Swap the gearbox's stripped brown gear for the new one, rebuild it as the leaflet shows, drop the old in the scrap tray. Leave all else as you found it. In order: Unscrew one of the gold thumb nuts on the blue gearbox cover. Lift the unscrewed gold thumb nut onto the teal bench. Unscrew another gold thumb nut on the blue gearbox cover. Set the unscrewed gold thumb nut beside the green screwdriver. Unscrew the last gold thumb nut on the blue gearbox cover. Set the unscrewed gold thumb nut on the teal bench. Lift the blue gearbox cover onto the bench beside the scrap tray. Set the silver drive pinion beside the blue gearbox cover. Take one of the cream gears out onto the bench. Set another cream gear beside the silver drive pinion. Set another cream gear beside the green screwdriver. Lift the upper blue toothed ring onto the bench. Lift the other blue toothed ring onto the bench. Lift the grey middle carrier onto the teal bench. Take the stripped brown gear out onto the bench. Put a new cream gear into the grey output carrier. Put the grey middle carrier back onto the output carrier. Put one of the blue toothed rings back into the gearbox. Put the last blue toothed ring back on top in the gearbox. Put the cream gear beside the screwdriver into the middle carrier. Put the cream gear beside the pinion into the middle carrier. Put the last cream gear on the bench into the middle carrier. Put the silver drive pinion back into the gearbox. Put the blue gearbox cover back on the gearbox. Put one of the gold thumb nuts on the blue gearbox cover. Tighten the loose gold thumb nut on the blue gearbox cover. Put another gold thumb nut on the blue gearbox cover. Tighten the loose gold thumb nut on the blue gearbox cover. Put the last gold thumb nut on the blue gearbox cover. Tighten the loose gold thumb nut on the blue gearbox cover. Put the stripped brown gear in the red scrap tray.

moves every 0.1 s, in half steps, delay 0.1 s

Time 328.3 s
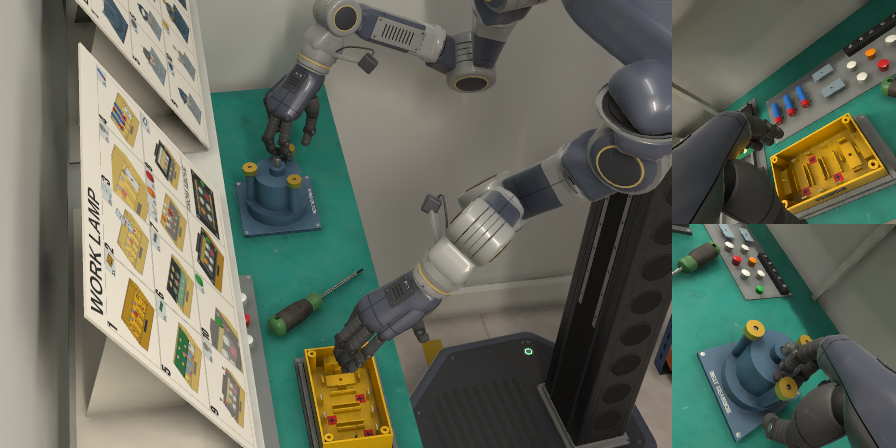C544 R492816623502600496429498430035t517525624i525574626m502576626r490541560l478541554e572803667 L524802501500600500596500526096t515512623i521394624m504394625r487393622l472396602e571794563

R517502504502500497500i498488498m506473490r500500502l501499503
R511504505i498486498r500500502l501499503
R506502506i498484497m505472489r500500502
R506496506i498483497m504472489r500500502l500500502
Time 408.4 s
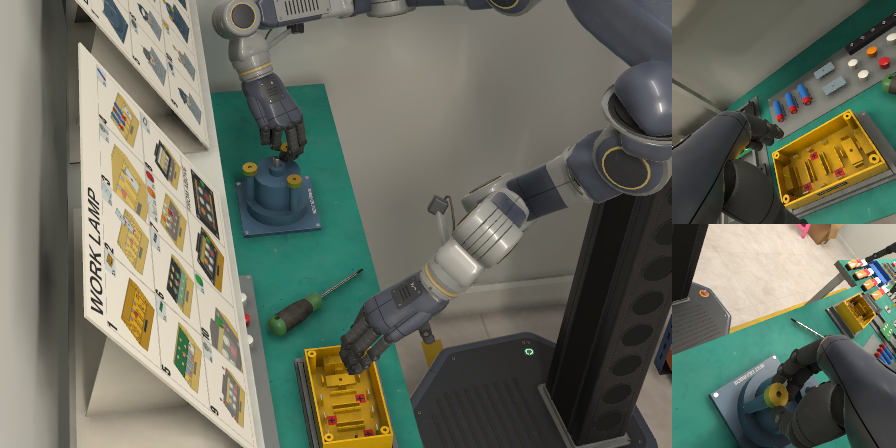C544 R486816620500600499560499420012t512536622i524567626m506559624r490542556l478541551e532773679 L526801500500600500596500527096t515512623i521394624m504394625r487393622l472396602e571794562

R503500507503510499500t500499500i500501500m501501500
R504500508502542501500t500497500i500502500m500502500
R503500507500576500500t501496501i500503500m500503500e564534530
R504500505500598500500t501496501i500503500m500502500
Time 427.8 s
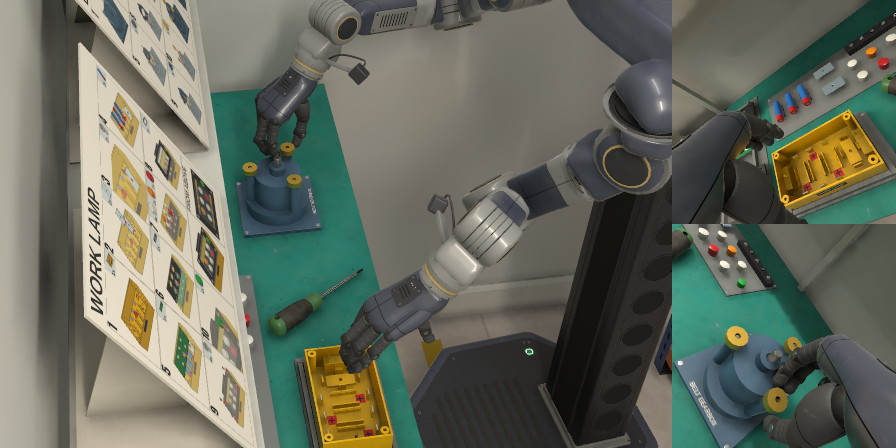C544 R487815621500600500421500439030t515524625i524569625m506569625r491541566l479539560e563785688 L526801501500600500596500527096t515512623i521394624m504394625r487393622l472396602e571794562

R502498497500530500500
R502500497500558500500
R502500497500588500500
R501498498502604501500e469546431
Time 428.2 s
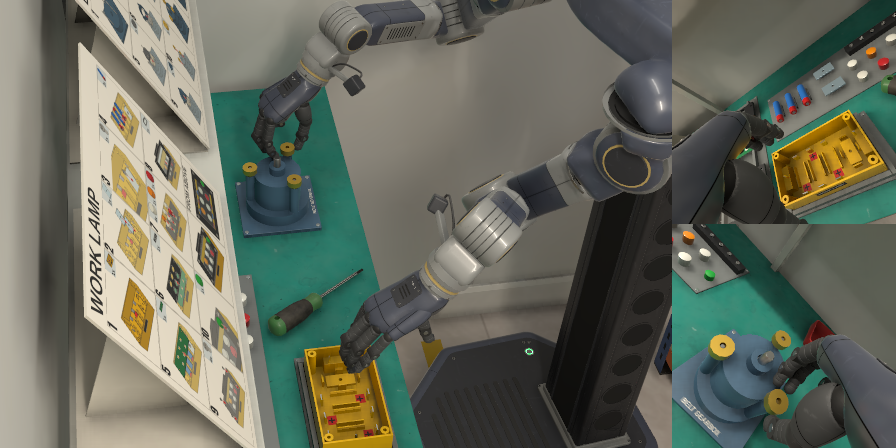C544 R487816621501600500405500468030t515524625i524569625m506569625r491541566l479539560e563790683 L526801501500600500596500527096t515512623i521394624m504394625r487393622l472396602e571794562

R500498500502610501500
R500498500502610501500e431524420
R501500498503604499500t501501499
R501498498503566499500
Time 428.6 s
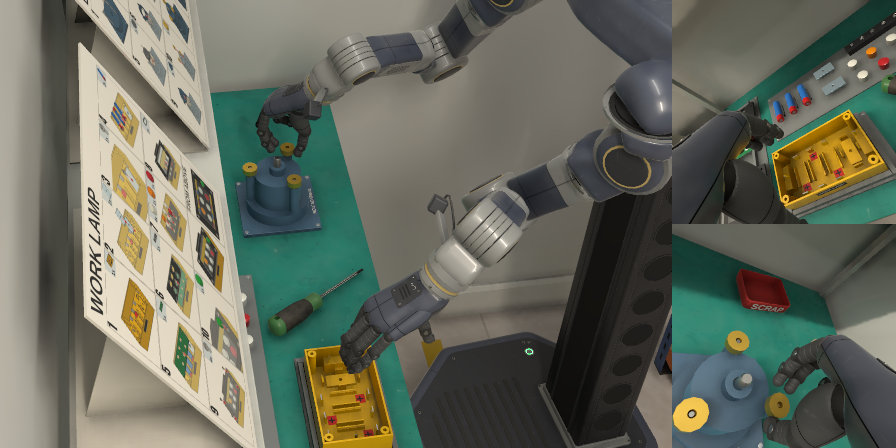C544 R487815621500600499411500546031t514523625i524569625m506569625r491541566l479539560e555798667 L526801501500600500596500527096t515512623i521394624m504394625r487393622l472396602e571795562

hold
Rt501502500
R504500501500500500500
R503500499
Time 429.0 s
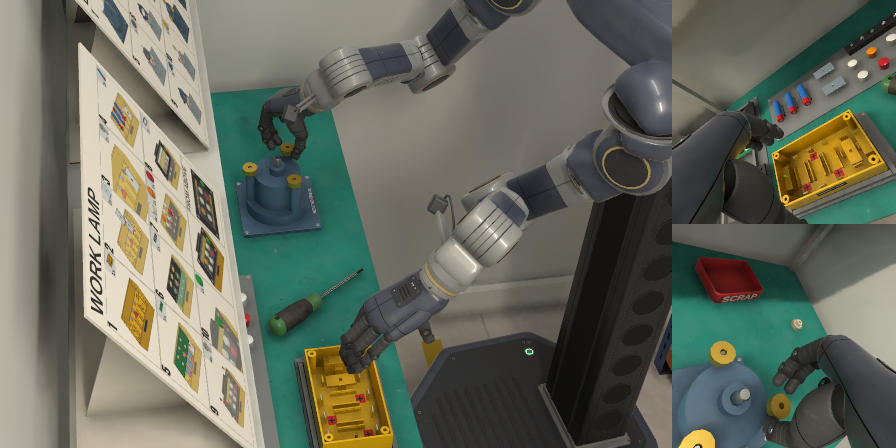C544 R487815621500600500422500563031t515523624i524569625m506569625r491541566l479539560e548799661 L526801501500600500596500527096t515512623i521394624m504394625r487393622l472396602e571795562

Rt500501500i500496500m500496500
Rt499500500m500495500
R500498500500498500500i500496500m500495500
R502498501500494500500t500502500i500501500m500499500
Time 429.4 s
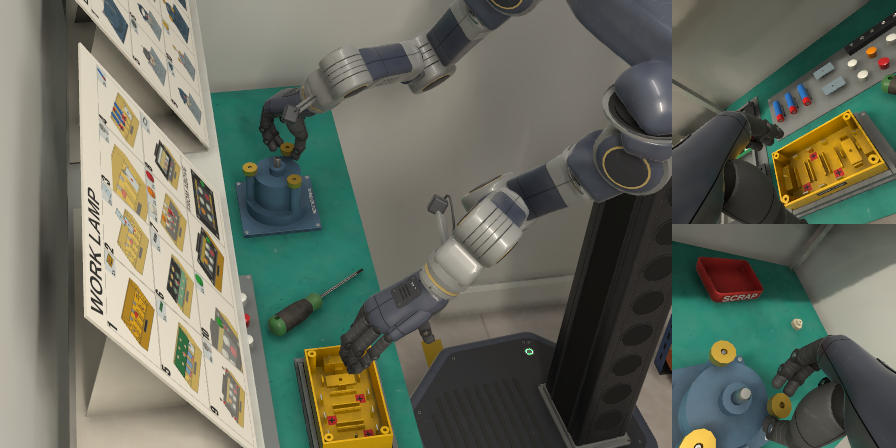C544 R487815620500600500422500563027t515523625i524566625m506565625r491541566l479539560e549799661 L526801500500600500596500527096t515512623i521394624m504394625r487393622l472396602e571795562

R502500501500490500500t501514497i499496499m500496498r500500498l500500499
R503500499500482500500t503530490i498488496m500489494r499500497l500500497
R502498501500468500500t505544479i497480492m499481490e519496525
R498498503499438502500t505543477i498482492m499483491r500500497
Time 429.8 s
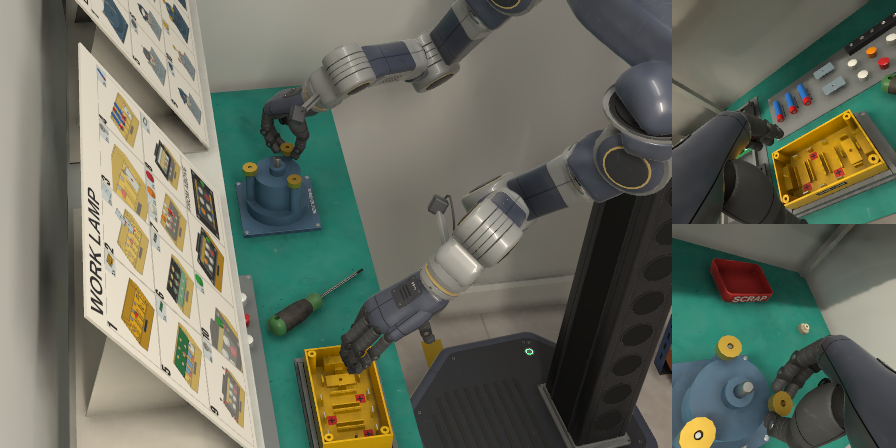C544 R487816620501600500415501553017t516529624i523560624m506561623r490541564l479539558e550799662 L526801500500600500596500527096t515512623i521394624m504394625r487393622l472396602e571795562

R497498505499408502500t504543477i498482492m499482491r500500497l501501498e557484569
R498496506501392503500t500540479i498484493m499482491l501501498
R498496506501388503500t496536482i498487495m499484492r500500497l501501498
R498496506499390502500t493531486i498489496m500488495l500500498e519438580
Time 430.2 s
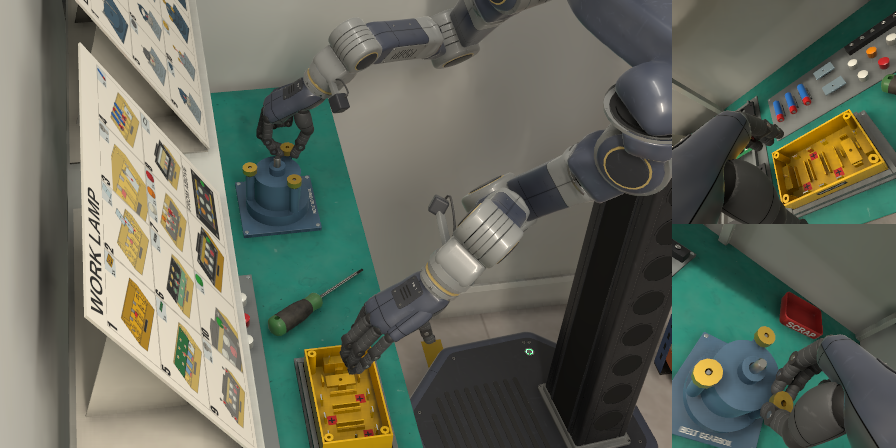C544 R488816619501600500401501487008t524534622i523557623m503558622r490541561l479540555e560796675 L527801500500600500596500527096t515512623i521394624m504394625r487393622l472396602e571795562

R497498508500390500500t489521491i499491497m504492496r500501497l500500498
R497498508499392502500t486515494i499495499m502494498l500500498
R496498507497394501500t483509497i499498500m501496499r500501497l500501498
R493498507497394501500t486504499i500501501m501498500l500501498
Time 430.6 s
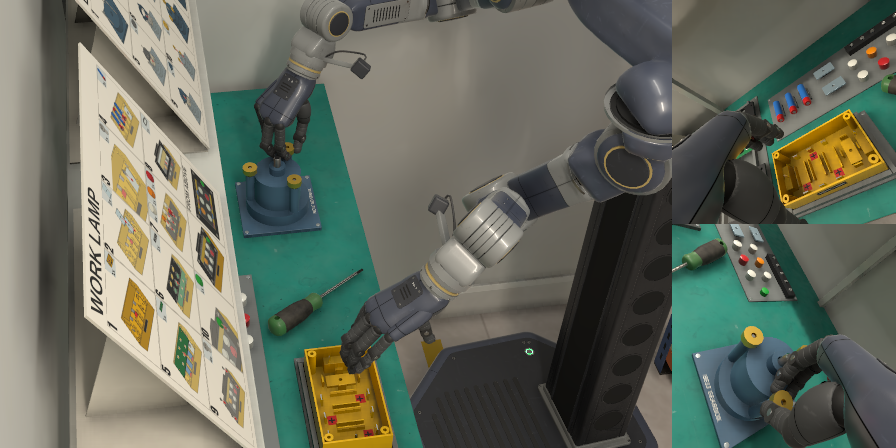C544 R488816620501600501442501419011t523534623i524559624m505561624r490541558l479540553e560782690 L527801500500600500596500527096t515512623i521394624m504394625r487393622l472396602e571794562

R490498508499392502500t489502499i500502500m501498499r500501498
R491500506499390502500t492501499i500502500m501499499l500501499
R494502501499392502500m501498499
R501500498500428500500t500505499i498493499m500496499r499501501l500500501
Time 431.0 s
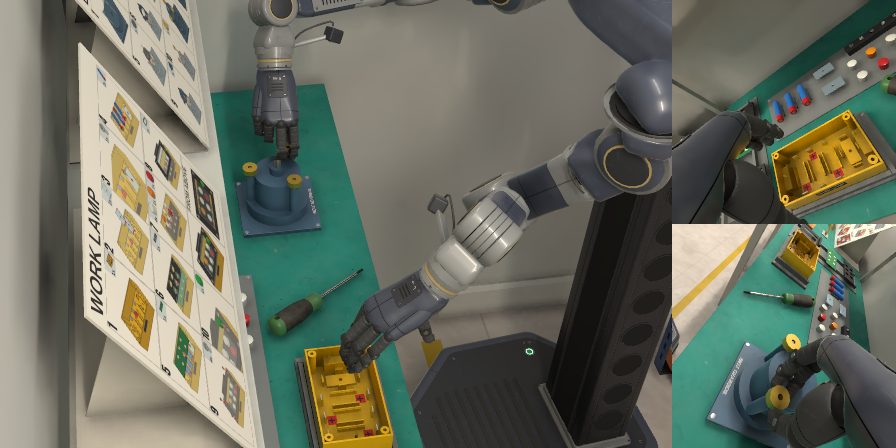C544 R487815621500600500518500402016t513532623i525565625m506561624r490542556l478542551e544773689 L526801501500600500596500527096t515512623i521394624m504394625r487393622l472396602e571794562

R504498501t504514496i498489497m500494498
Rt505524491i497485495m499490495
Rt505522491i498486495m500491496l501500500
Rt504517494i498488497m500492497r500500499l500500499
